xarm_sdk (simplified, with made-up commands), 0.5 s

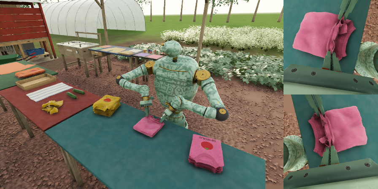R 394 -69 46, 36 41 -84, 93 -8 36, 3. L 396 64 44, 36 -42 -83, -93 -8 -36, 4. Base. Camera 1228 493 786, -71 -52 -48, -59 81 -2
right.set_servo_cartesian([394.2, -69.1, 46.4, 156.9, -24.3, 95.1])
right.set_gripper_position(25)
left.set_servo_cartesian([396.1, 64.0, 44.2, -156.3, -25.0, -95.4])
left.set_gripper_position(29)
base.move(0.0, 0.0, 0.0)

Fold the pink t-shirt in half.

right.set_servo_cartesian([382.2, -69.5, 46.5, 156.9, -24.3, 95.2])
right.set_gripper_position(23)
left.set_servo_cartesian([384.3, 64.2, 44.0, -156.5, -24.8, -95.4])
left.set_gripper_position(0)
base.move(0.1, 0.0, 0.0)
